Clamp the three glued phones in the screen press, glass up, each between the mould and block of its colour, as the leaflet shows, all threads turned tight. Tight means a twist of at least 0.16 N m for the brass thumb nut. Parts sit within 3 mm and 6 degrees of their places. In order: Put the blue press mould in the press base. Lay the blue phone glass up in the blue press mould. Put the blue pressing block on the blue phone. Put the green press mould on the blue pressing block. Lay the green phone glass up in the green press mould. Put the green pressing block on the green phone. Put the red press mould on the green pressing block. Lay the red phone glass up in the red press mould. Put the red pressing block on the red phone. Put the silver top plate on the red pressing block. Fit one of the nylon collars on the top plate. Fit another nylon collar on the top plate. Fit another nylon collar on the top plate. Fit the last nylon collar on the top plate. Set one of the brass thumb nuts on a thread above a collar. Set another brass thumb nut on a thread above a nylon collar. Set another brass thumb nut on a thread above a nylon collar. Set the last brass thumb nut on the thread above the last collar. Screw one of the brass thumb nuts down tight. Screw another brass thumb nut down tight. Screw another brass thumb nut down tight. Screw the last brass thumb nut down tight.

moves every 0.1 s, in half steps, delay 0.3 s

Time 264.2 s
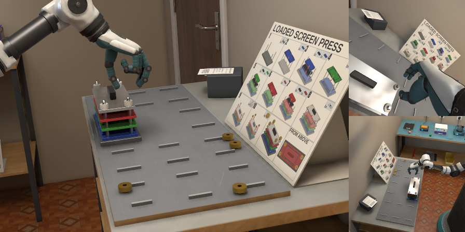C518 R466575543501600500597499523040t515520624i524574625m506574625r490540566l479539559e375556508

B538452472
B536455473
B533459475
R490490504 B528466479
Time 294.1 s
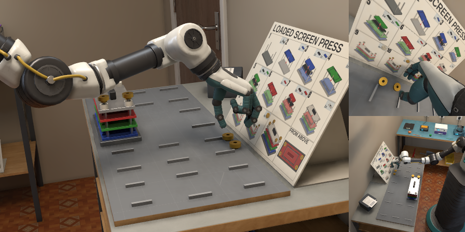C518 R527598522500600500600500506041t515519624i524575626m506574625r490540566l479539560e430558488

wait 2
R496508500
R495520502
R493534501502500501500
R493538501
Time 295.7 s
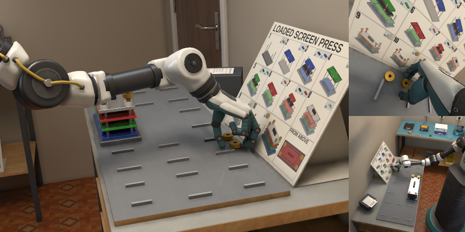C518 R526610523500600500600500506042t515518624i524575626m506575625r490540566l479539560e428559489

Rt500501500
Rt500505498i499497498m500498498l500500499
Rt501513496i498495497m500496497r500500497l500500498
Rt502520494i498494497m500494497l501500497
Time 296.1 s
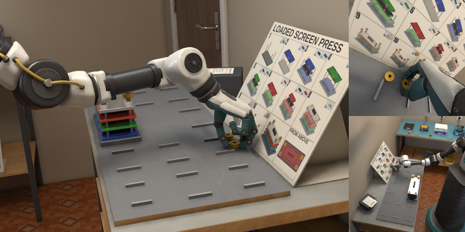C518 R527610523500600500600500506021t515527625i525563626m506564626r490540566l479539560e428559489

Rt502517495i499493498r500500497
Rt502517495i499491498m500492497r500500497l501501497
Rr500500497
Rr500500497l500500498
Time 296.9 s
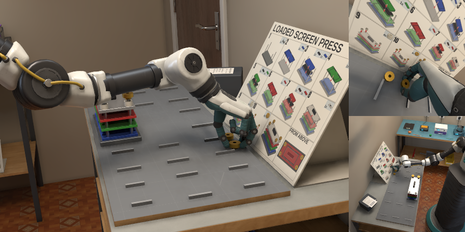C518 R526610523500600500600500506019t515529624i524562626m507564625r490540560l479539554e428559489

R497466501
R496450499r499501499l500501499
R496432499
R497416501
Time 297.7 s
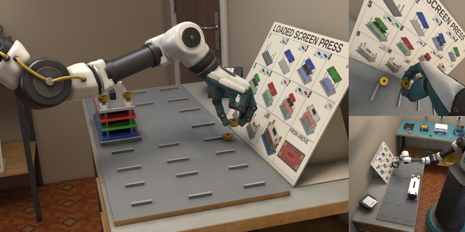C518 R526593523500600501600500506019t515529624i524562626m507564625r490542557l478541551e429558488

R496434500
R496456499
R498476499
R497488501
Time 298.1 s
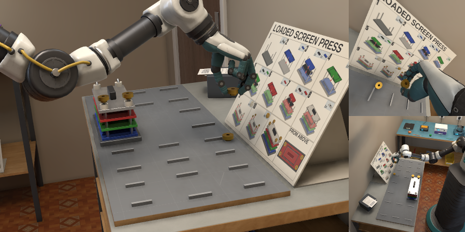C518 R527575523500600501600500506019t515529624i524562626m507564625r490542556l478542551e433554488

hold
hold
hold
B499503504
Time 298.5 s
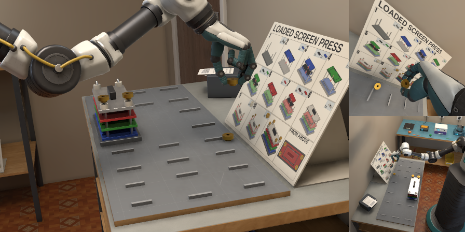C518 R527571523500600500600500506019t515529624i524562626m507564625r490542556l478542551e435553489

B494511515
B488522530
R488490504 B482532545
B478540555
Rt503516495 B475545561
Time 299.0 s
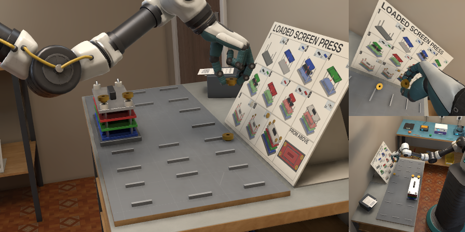C518 R525572526500600501600500508019t515529624i524562626m507564625r490542556l478542551e433553491

B476544561
B477540557
B480535550
B486526537
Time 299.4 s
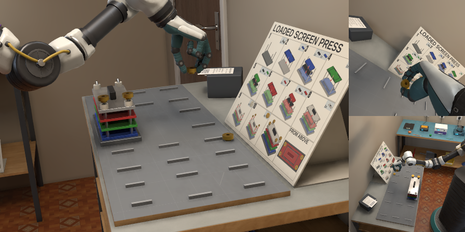C518 R500571561500600500597500524019t515529624i524562626m507564625r490542556l478542551e415553510

B492516522
hold
hold
hold
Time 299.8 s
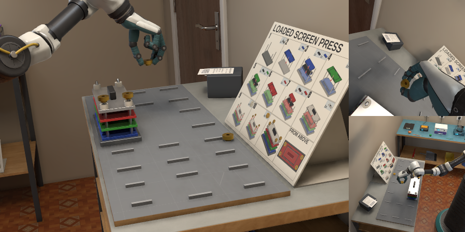C518 R473571588500600500593500538019t516529624i524562626m507564625r490542556l478542551e398552526

hold
hold
hold
hold
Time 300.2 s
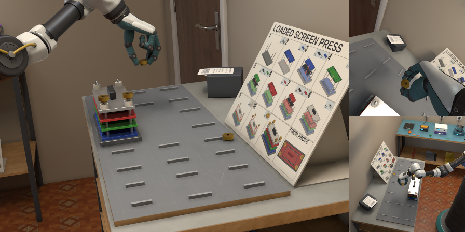C518 R472572590500600500592500539019t516529624i524562626m507564625r490542556l478542551e396552527

hold
hold
hold
R487496501500496500500
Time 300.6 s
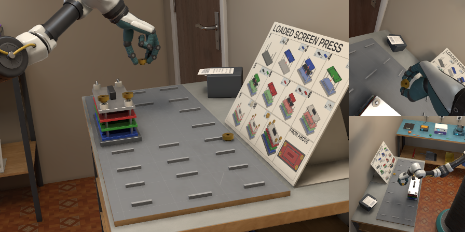C518 R471571591500600500592500539019t516529624i524562626m507564625r490542556l478542551e396553528

R471494503500492500500
R447496504500486500500
R431496507500482500500
R423500508500480500500
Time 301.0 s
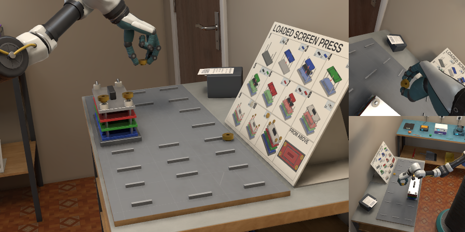C518 R471571591500600500592500540019t516529624i524562626m507564625r490542556l478542551e396553527

R430506508500480500500
R455514506500486500500t501516496
R481518503
R498512499
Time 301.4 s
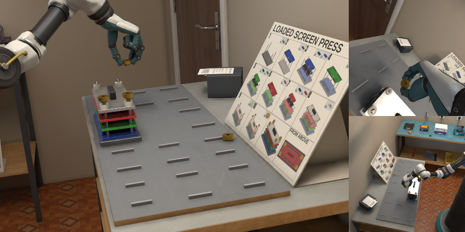C518 R458572592500600501586500551019t516529624i524562626m507564625r490542556l478542551e390559525

hold
R498496499
hold
hold
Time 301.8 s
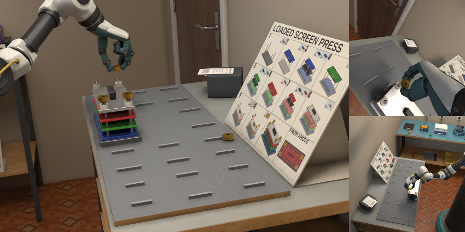C518 R452575593500600500583500556019t515529624i524562626m507564625r490542556l478542551e387562523

hold
hold
R496506500
R496518500
R496524500
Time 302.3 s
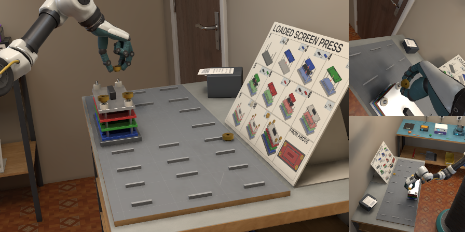C518 R452575593500600500583500556019t515529624i524562626m507564625r490542556l478542551e387562523

R496524499
R496518499
R496512499500504500500
R497504501500526500500
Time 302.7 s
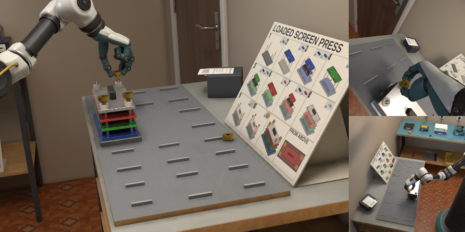C518 R452580593500600501583500556019t515529624i524562626m507564625r490542556l478542551e386563522

R496498500500550500500
R496498499500562500500
R496500499500564500500
R496498499497564501500
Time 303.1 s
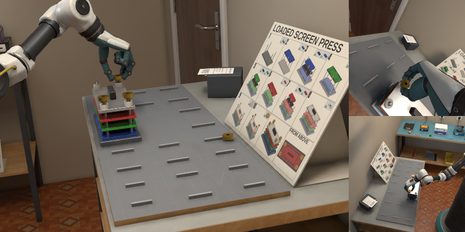C518 R452582593500600501589500545019t515529624i524562626m507564625r490542556l478542551e384564523

R496498499497562501500
R496498499498540499500
hold
R496498499500502500500
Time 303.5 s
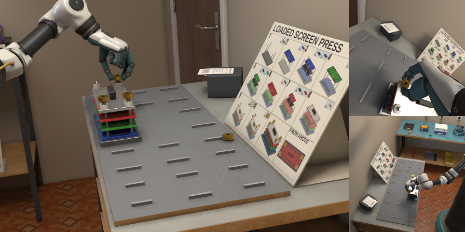C518 R452582593500600500600500501019t515529624i524562626m507564625r490542556l478542551e379562533

hold
hold
Rt501508498i499496499m499495499
Rt500501500i500499500m500499500
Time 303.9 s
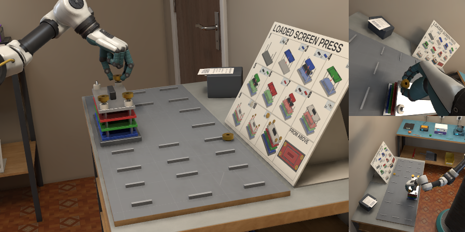C518 R452582593500600500599500489019t515529624i524562626m507564625r490542556l478542551e378560537

Rt500498500i500502500m500502500
Rt500496500i500504500m500504500
Rt500490499i500512499m500510499r500499502l500499501
Rt500492500i499512499r500497503l501497503
Rt501496500i499507500m500504500r500499506l500499504
Ri499501500r500499504l501498504
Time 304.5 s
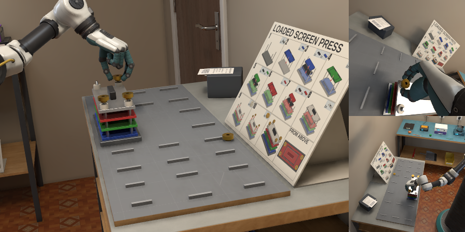C518 R452582593500600500599500489027t514526624i525566626m506568626r490542556l478542551e378559537

R498492499l501499505
R498484499r500500502
R498470499i500499500r500500502l500501503
R496452499r500500502l500500502
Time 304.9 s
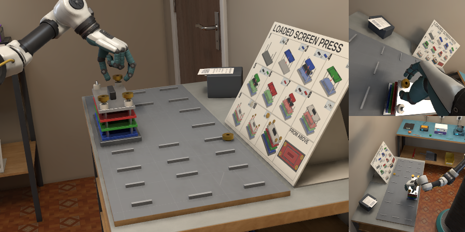C518 R452582593500600500599500489040t515520624i523575625m506574625r490540562l478539555e378560537

R496448499r500500502
R496456499r500500502
R498472499
R498486499
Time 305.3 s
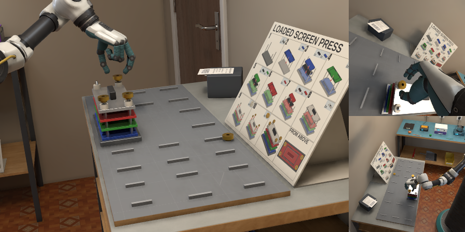C518 R452576593500600500599500489039t515520624i523574625m506574625r490540564l478539559e379558538

hold
hold
B502499497
B509495487
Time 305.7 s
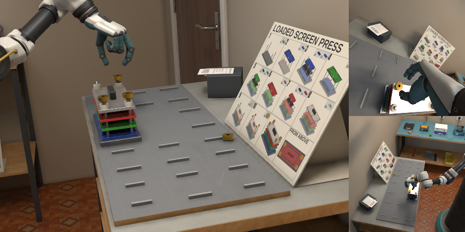C518 R452571593500600500599500489039t515520624i523574625m506574625r490540566l479539560e380556540

B519489473
B528483460
B534479450
B538476444
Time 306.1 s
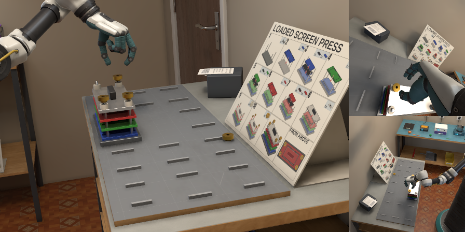C518 R455571590500600500599500487039t515520624i523574625m506574625r490540566l479539560e382556540

B539475442
B538476444
B534479449
B528483458
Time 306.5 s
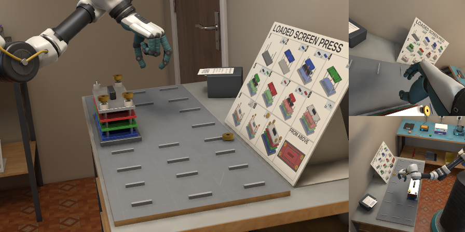C518 R483572575500600500596500471039t515520624i523574625m506574625r490540566l479539560e399556536

B519488471
B510494485
hold
hold
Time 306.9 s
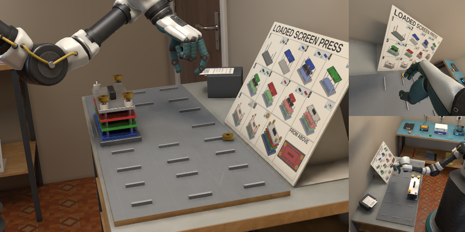C518 R504572557500600500591500458039t515520624i523574625m506574625r490540566l479539560e417557529

hold
hold
hold
hold
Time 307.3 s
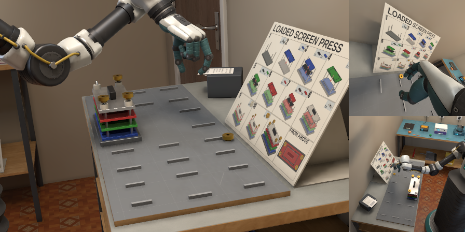C518 R504571554500600500590500457039t515520624i523574625m506574625r490540566l479539560e419557528

hold
hold
hold
hold
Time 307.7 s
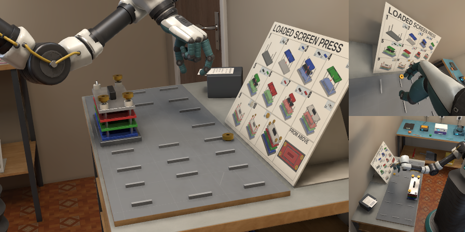C518 R506572555500600500590500457039t515520624i523574625m506574625r490540566l479539560e420556528

R501496496500494500500t500499500i500501500m500501500
R509496488500486500500
R518496477500472500500
R525496469500462500500
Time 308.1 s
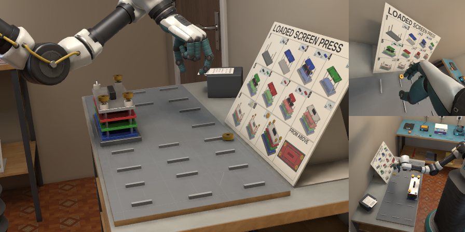C518 R505571555500600500590500457039t515520624i523574625m506574625r490540566l479539560e420556528

R532496463500452500500
R535494460501446498500
R536496458501446498500
R536498458501446498500
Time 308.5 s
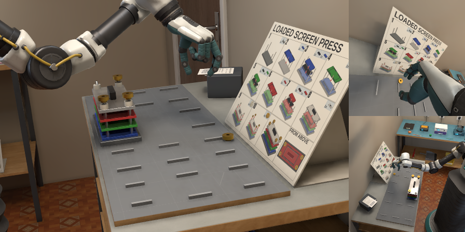C518 R510572550499600500598501478041t515519624i523575625m506575625r490540566l479539560e422557521

R536514458500446500500
R535536462500450500500
R524570473502464501500
R510592487503480499500
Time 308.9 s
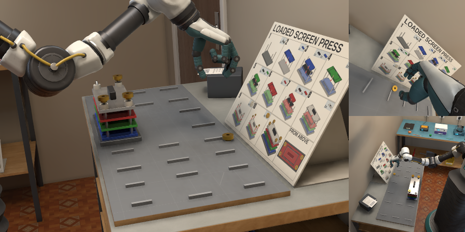C518 R519572541500600500598500518041t515519624i523575625m506575625r490540566l479539560e428556504

R501598496
R498588499
R496564500
R496540500
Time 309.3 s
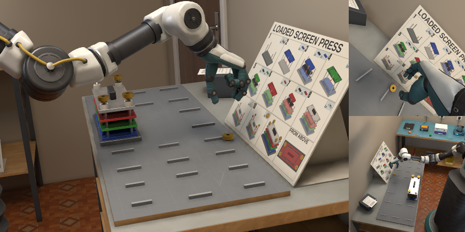C518 R524588536500600500591500540041t515519624i523575625m506575625r490540566l479539560e430555494

R498514499
R498502499
hold
hold
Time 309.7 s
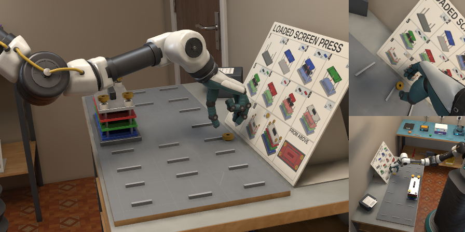C518 R524601536500600500592500540041t515519624i523575625m506575625r490540566l479539560e427558496

hold
R496504500
R496516500
R496526500
R496530500
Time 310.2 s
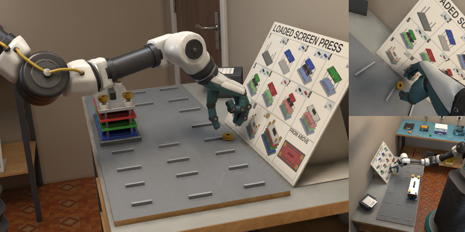C518 R524601536500600501592500540041t515519624i523575625m506575625r490540566l479539560e427558496

R497526501
R497518501
hold
R496498499
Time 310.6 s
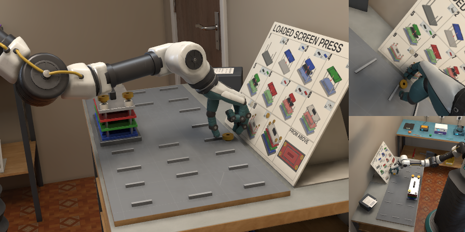C518 R523608536500600501592500540041t515519624i523575625m506575625r490540566l479539560e426559498

R496496499
hold
hold
Rt500512500i500488500m500488500
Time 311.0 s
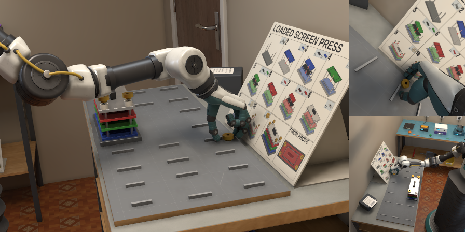C518 R523610536500600500592500540041t515519624i523575625m506575625r490540566l479539560e426559498

hold
Rt500511500i500487500m500488500
Rt500500499i500500499m500500499
Rt501506498i499499499m500498498r500500498l500501498
Rt501513496i499497498m499495497r500500497l501500497
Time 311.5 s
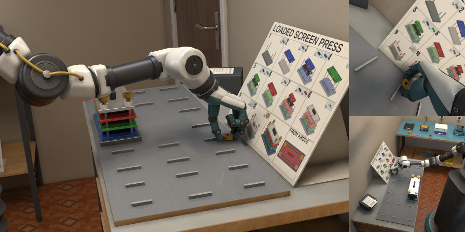C518 R524610536500600500592500540022t515528625i524565626m506566626r490540566l479539560e426559498

Rt501514496i499494498m499493497r500500497l501501497
Rt501512497i499493498m500492497r500500497l501501497
Rt500508498i499494499m500493498r500500497
Rr500500497l500500498
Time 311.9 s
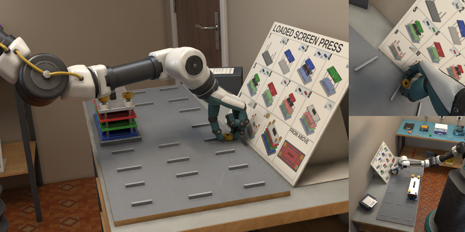C518 R523610536500600500592500540020t516530624i523565625m506566625r490540563l479539557e426559498

Rt500509498r500500497l500500498
R497490501i500495499m500494498l500500498
R497482501t500510497r500501498l500501498
R498466499
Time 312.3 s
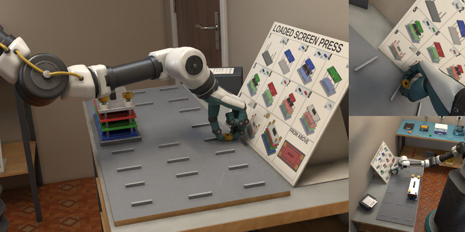C518 R523610536500600500592500540020t515529624i523564625m506565625r490540560l479540554e426559498

R496450499
R496430499r500501499l500501499
R496416500
R497406501
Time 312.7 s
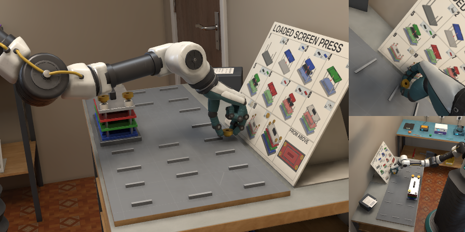C518 R524605536500600500592500540020t515529624i524563625m506565625r490541558l478541552e426559498

R497402501r499501499
R497406501t500512497i499495498
R497418501t500514496i499494498m500493497r500501499
R497434501t501515496i499493498m500492497
